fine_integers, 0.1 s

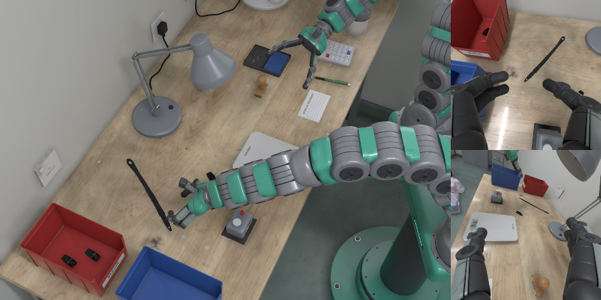R 492 -322 235, 70 62 -36, 71 -59 37, 126, tips 0 -75 146, 12 74 147, -12 74 147. L 830 101 177, 61 -26 -74, -40 -92 0, 52, tips 0 35 138, 12 -34 136, -12 -34 136. Camera 728 848 1502, -2 -57 -82, -100 5 -1
49187,-32235,23508,-20675,-13189,-16654,12610,0,-7488,14559,1151,7362,14675,-1152,7362,14675,83015,10066,17687,27498,-5731,10533,5227,0,3537,13775,1152,-3400,13552,-1151,-3400,13552

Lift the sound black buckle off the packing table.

49192,-32233,23506,-20656,-13189,-16657,12610,0,-7487,14559,1151,7361,14675,-1152,7361,14675,87177,6410,15882,28361,-4789,10563,5432,0,3689,13489,1152,-3584,13556,-1152,-3584,13556
